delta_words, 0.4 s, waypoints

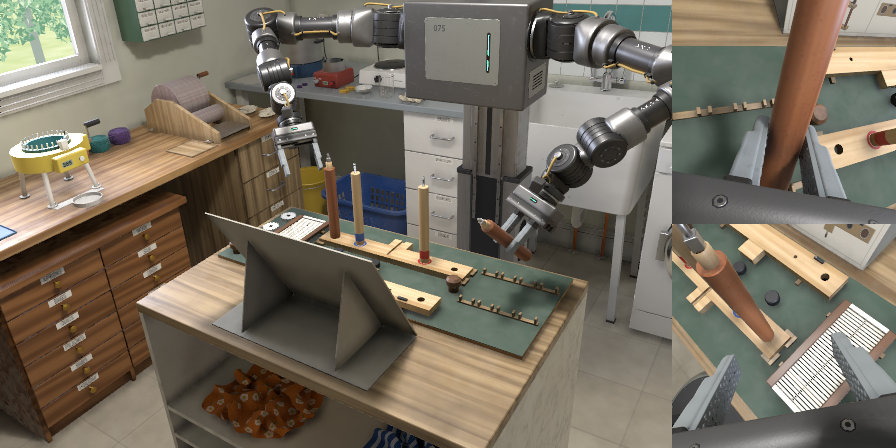R -136 624 1550, 22 74 -63, -94 0 -33, 80. L 313 680 1174, -66 72 -23, -50 -18 85, 27. Base. Camera 826, -4 46 89, 100 8 0

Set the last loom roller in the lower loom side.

R right 0 L left 51 up 11 away 50 tipnear 12 cw 10 tipleft 22 close 27 B500500500
